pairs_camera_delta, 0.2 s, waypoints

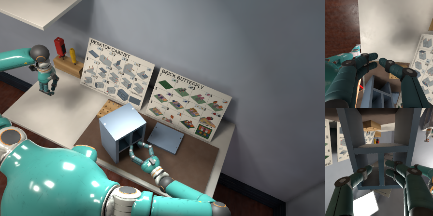R -125 185 1232, -63 -68 38, -77 46 -45, 30, tips 0 -24 145, 12 23 146, -12 23 146. L -529 -87 1232, -14 57 81, 39 -72 58, 2, tips 0 9 141, 12 -10 144, -12 -10 144. Base. Camera 1284, 13 -58 -80

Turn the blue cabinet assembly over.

R: grip=+1 thumb thumb_x=+0 thumb_y=+0 thumb_z=+0 index index_x=+0 index_y=+0 index_z=+0 middle middle_x=+0 middle_y=+0 middle_z=+0 | L: position x=+0 y=+0 z=+0 grip=+9 thumb thumb_x=+0 thumb_y=+6 thumb_z=+4 index index_x=+0 index_y=-5 index_z=+2 middle middle_x=+0 middle_y=-4 middle_z=+2 | base forward=+0 left=+0 turn_left=+0.0
